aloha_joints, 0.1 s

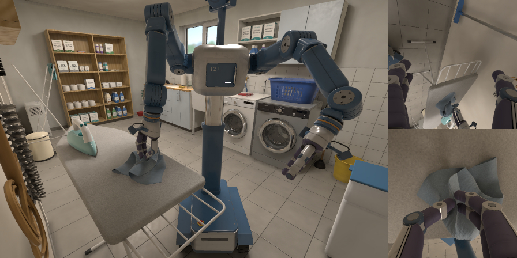R joints 127 8 96 148 33 -30, 553 -321 970, -1 -21 -98, -62 -76 18, 0, tips 0 -5 143, 12 11 148, -12 13 148. L joints 108 4 54 46 -52 110, 730 128 1012, 20 -57 -79, 75 -43 50, 126, tips 0 75 145, 12 -74 147, -12 -74 147. Torso joints 838. Camera 1152 -136 1296, -94 -1 -34, -1 100 0
[1.893, 0.070, 0.950, 0.810, -0.904, 1.927, 1.00, 0.000, 0.075, 0.145, 0.012, -0.074, 0.147, -0.012, -0.074, 0.147, 2.209, 0.144, 1.670, 2.575, 0.580, -0.530, 0.00, 0.000, -0.005, 0.143, 0.012, 0.011, 0.148, -0.012, 0.013, 0.148, 0.838]

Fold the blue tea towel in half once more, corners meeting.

[1.892, 0.071, 0.949, 0.811, -0.905, 1.927, 1.00, 0.000, 0.075, 0.145, 0.012, -0.074, 0.147, -0.012, -0.074, 0.147, 2.190, 0.085, 1.660, 2.608, 0.567, -0.644, 0.00, 0.000, 0.000, 0.140, 0.012, 0.008, 0.147, -0.012, 0.008, 0.147, 0.838]
